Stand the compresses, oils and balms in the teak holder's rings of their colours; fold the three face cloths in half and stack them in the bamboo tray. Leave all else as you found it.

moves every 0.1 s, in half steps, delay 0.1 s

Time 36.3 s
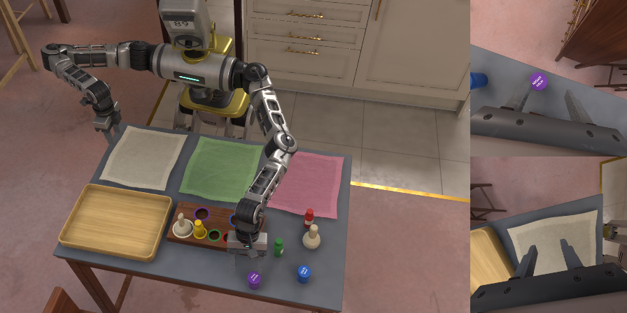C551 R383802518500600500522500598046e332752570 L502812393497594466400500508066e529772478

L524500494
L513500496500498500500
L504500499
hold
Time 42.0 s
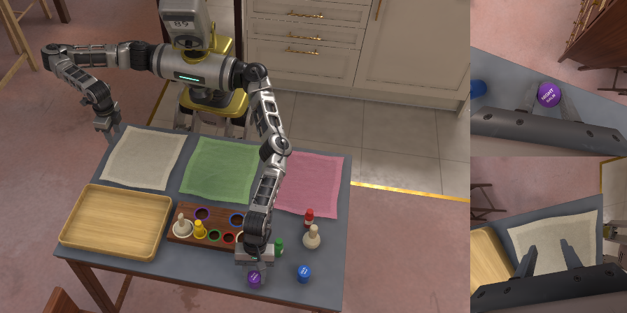C551 R383802518500600500522500598046e332752570 L505818389498594466400500506039e525773477

L495440521499500501497
L490446539500502500497
L482460560500506500497e560500518
L474478578500508500497
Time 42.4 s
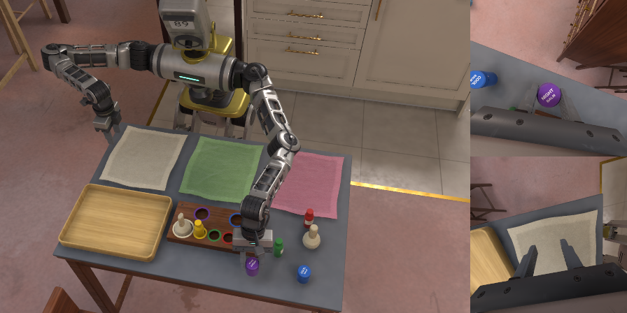C551 R383802518500600500522500598046e332751570 L503807397497594465400500508039e534772479

L470490591501508501497
L467494594503508500497
L467494594503508500500
L465494592501508501500
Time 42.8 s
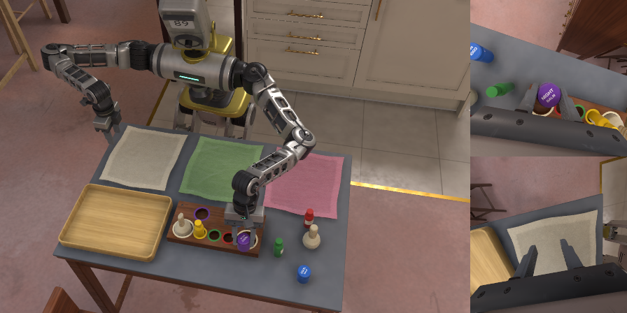C551 R383802518500600500522500598046e332751570 L496804416495594466401500514039e546775485

L461496588501508501500
L449500580501508501500
L436504573501508499500
L427508565501506499500e472506485
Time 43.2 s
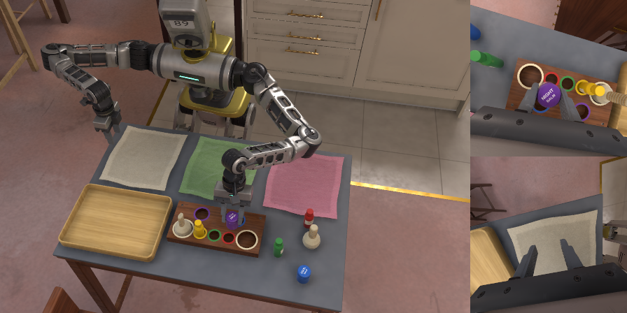C551 R383802518500600500522500598046e332751570 L486804434493594466402500520039e548777487

L423510558501506501500e464506482
L423512552501506501500e457510480
L430520543500506500500
L444530528500504500500
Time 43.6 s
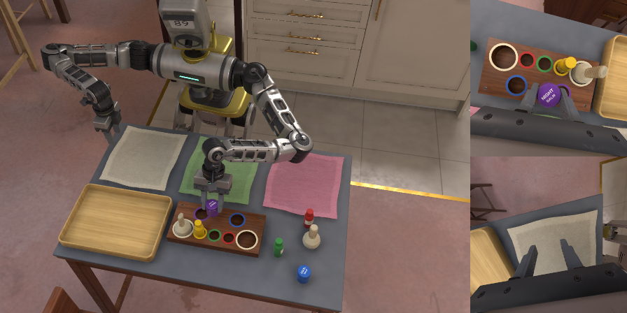C551 R383802518500600500522500598046e332751570 L469807445492594467403500524039e539779483

L460532515
L474528505
L484518501500500500497
L494508500500502500497
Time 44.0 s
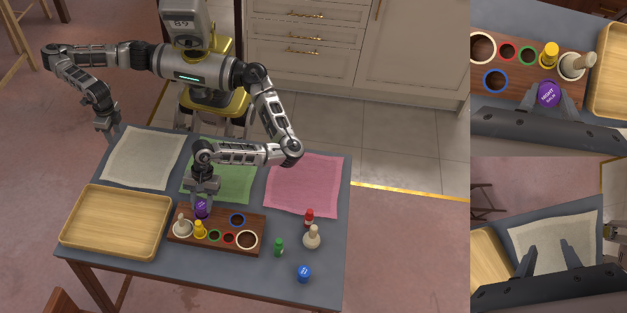C551 R383802518500600500522500598046e332751570 L463813447492594467403500524039e534782482

L500502500500502500497
L501500499500500500497
L500498500500500500497
L500498500500500500497
L500498500499500501497
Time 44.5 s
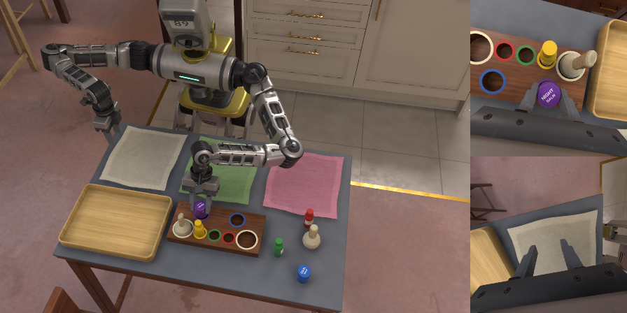C551 R383802518500600500522500598046e332751570 L463813447492594467403500525039e535782482

L500500500499500501497
L500500500500500500500
hold
L500502500500500500497
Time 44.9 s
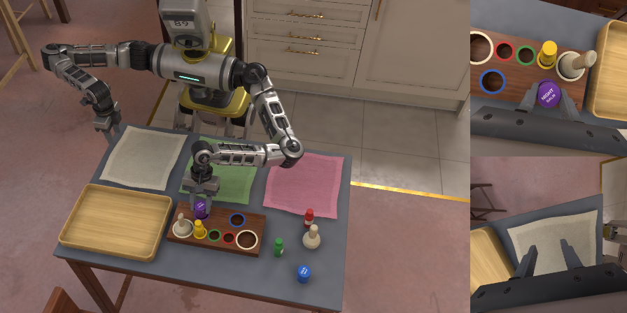C551 R383802518500600500522500598046e332751570 L463813447491594467403500525039e535783482

L501506501501500499497
L500510503
L500510503500500500497
L500510500
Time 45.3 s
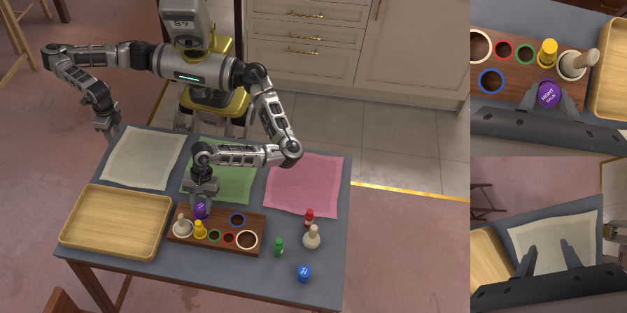C551 R383802518500600500522500598046e332751570 L463815447492594467403500525039e535783482

L501510499
L500512500
L500512500500500500497
L500510500500500500497
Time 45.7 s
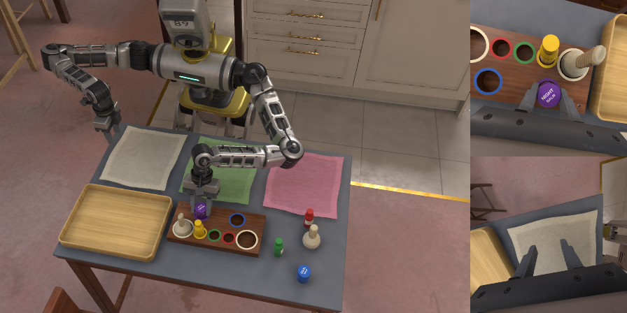C551 R383802518500600500522500598046e332751570 L463818447492594467403500525039e535784483

L500510500500500500497
L500510500500500500497
L500510500500500500497
L500508500
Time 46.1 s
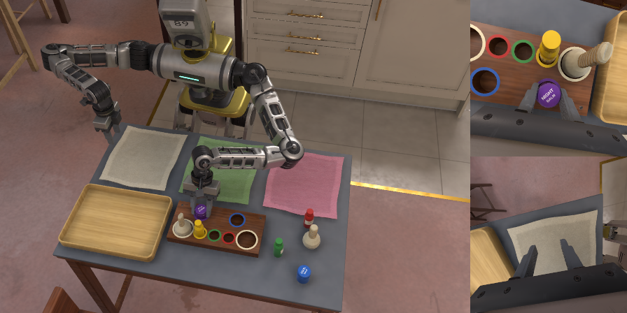C551 R383801518500600500522500598046e332751570 L463819447492594467403500525039e535785483

L500500500
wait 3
L500500500500500500497
L500500500500500500497
L500500500500500500515
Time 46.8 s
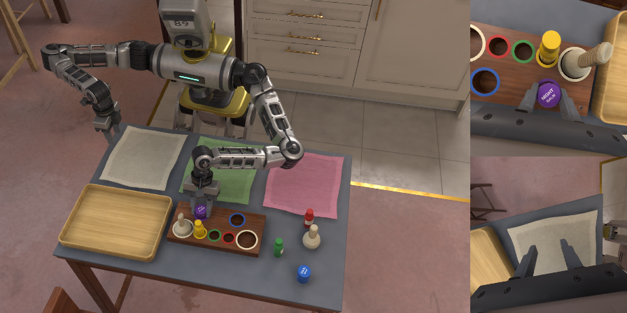C551 R383802518500600500522500598046e332751570 L463819447492594467403500525039e535785483

hold
hold
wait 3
L500488503
L501472504
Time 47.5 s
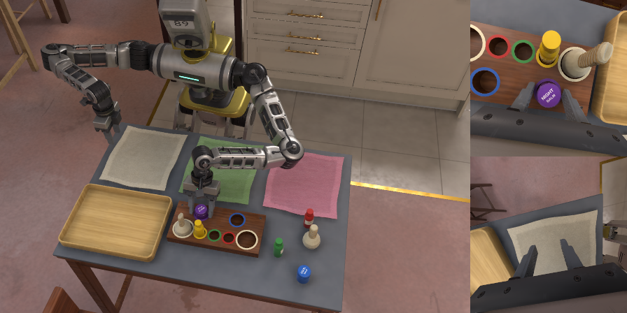C551 R383802518500600500522500598046e332751570 L463819447492594467403500525054e535785483

L504454504
L508442503
L526442495500498500500
L544450486500496500500
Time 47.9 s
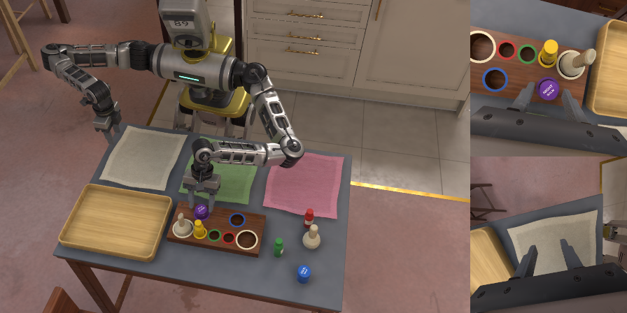C551 R383802518500600500522500598046e332751570 L464809448492594467403500525054e536780482

L565466473503494500500
L579480465503492500500
L585486459500490500500
L588490460499490499500
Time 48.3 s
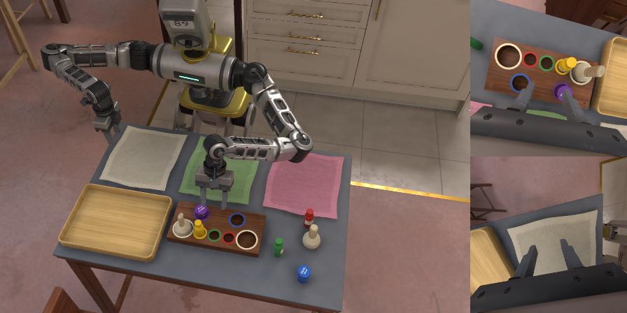C551 R383802518500600500522500598046e332751570 L479802442493594467402500520054e546777486

L589490458500492500500
L588490460500492500500
L588490457500490500500e541480527
L587494458500490500500e532484522
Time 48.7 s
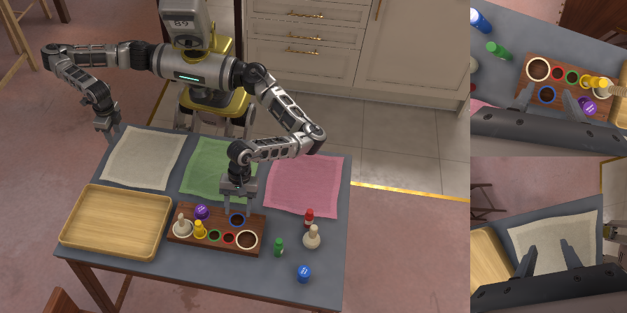C551 R383802518500600500522500598046e332751570 L498800433495594467401500513054e556774492

L585502454499492499500e526490519
L580514454499492499500
L571516456500492500500
L559518464500494500500
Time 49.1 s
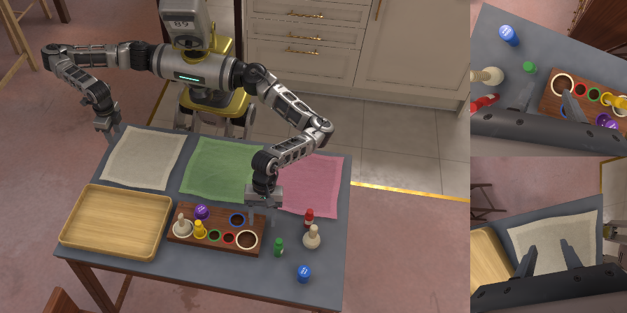C551 R383802518500600500522500598046e332752570 L516801423497594467400500507054e560773495

L545516472499496499500
L530510480
L515504489
L503502497
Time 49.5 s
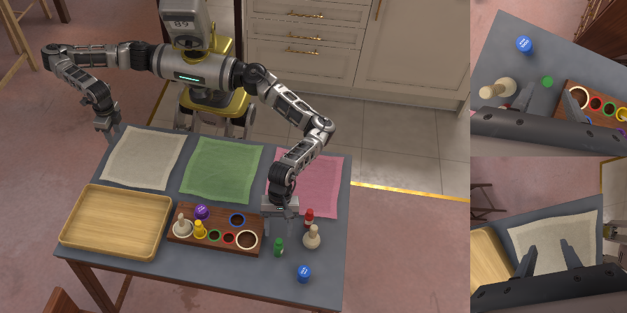C551 R383802518500600500522500598046e332752570 L525804418498594466400500505054e561773496

L500500500500498500500
hold
L497500500
L499504499
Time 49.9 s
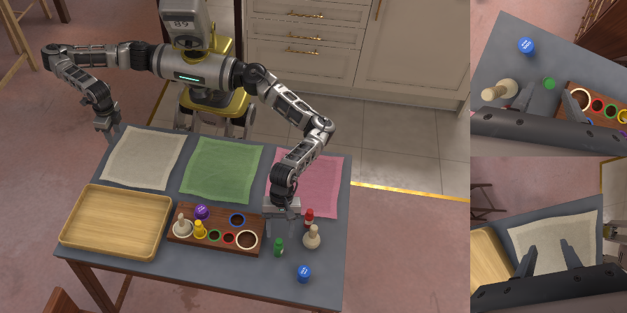C551 R383802518500600500522500598046e332752570 L525804417499594466400500504054e560773496

L500510497
L500512497
L500512497
L500512497
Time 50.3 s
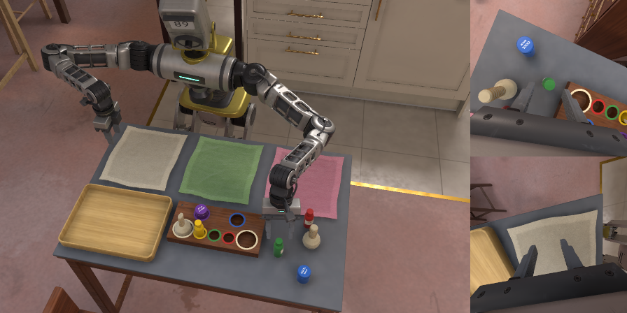C551 R383802518500600500522500598046e332752570 L525806417499594466400500504054e560774495

L500512497
L499510496
L499510496
L500512497
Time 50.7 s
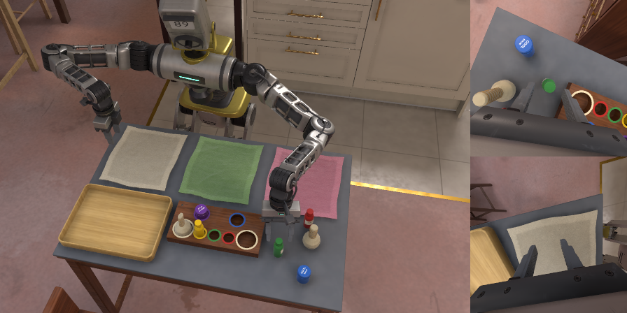C551 R383802518500600500522500598046e332752570 L525808416499594466400500504054e560775495

L500512497
L500510497
L500510497
L500512497
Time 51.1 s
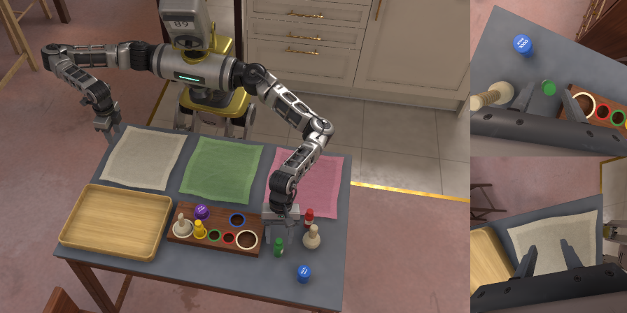C551 R383802518500600500522500598046e332752570 L525811415499594466400500504054e560775495

L499512496
L499510496
L499510496
L500510497
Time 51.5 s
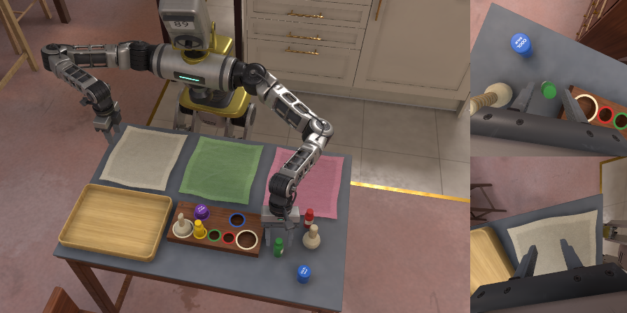C551 R383802518500600500522500598046e332752570 L525813415499594466400500504054e559776495

L500512497
L500512497
L499512499
L500510497
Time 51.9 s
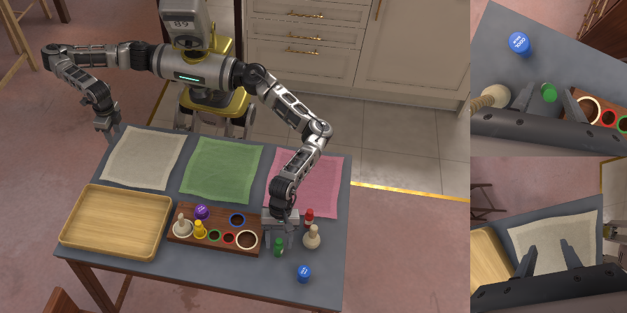C551 R383802518500600500522500598046e332752570 L525815414499594466400500504054e559777495

L499510496
L500508497
hold
hold
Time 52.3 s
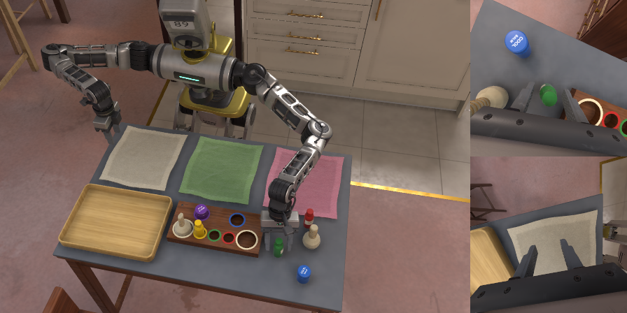C551 R383802518500600500522500598046e332752570 L525817413499594466400500504054e559777495

hold
L500498500499500501497
L500498500499500501497
L500500500500500500497
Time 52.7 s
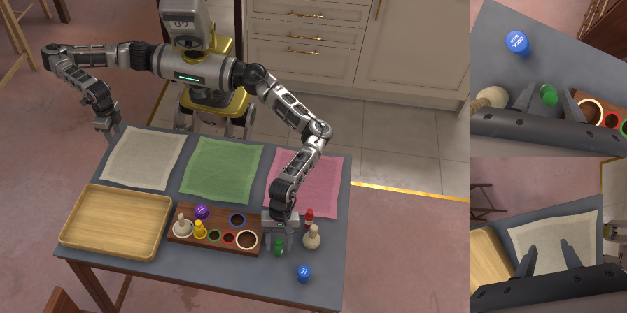C551 R383802518500600500522500598046e332752570 L525817414498594466400499504051e559777495

hold
L500500500500500500497
L500500500
L500500500500500500497
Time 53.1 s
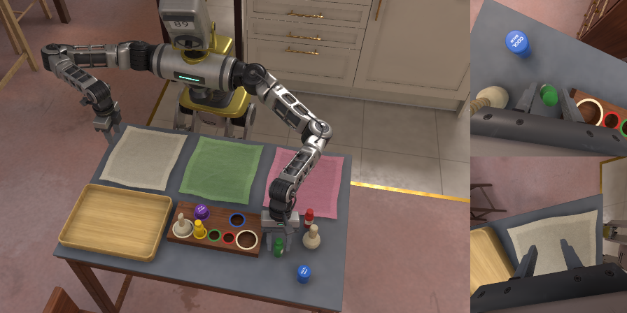C551 R383802518500600500522500598046e332752570 L525817414498594466400500504045e559777495

hold
L500500500500500500497
hold
L500500500500500500497
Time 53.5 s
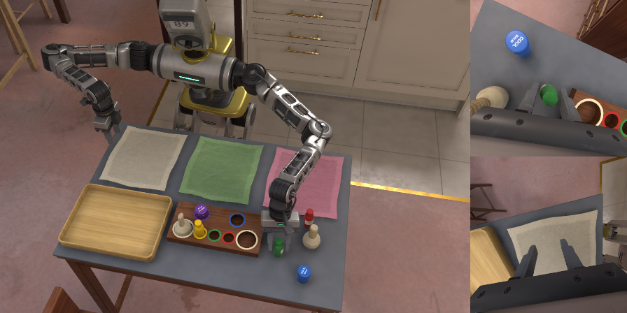C551 R383802518500600500522500598046e332752570 L525817413498594466400500504039e559777495

hold
L500500500500500500497
hold
L500500500500500500497
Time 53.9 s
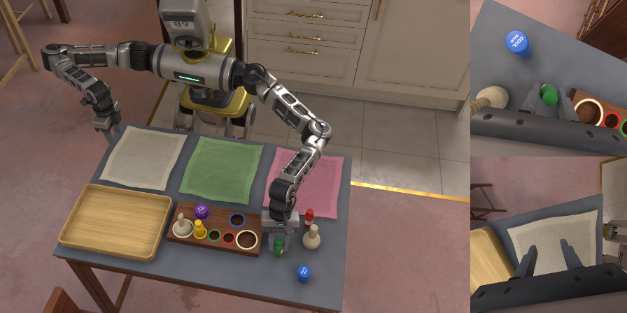C551 R383802518500600500522500598046e332752570 L525817414498594466400500504033e559777495

hold
L500500500500500500497
hold
L500500500500500500497
hold
L500500500500500500497
L500500500500500500497
L500500500500500500497
L500500500500500500497
L500500500500500500497
L500496500500500500497
L499484501500500500497
L497468500500500500497
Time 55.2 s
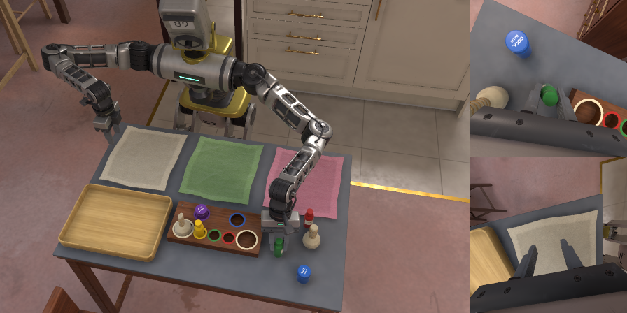C551 R383802518500600500522500598046e332752570 L525817414498594466400500504029e559777495

L494452500500500500497
L486446502500502500497
L470448509499504499497
L448460515499506499497
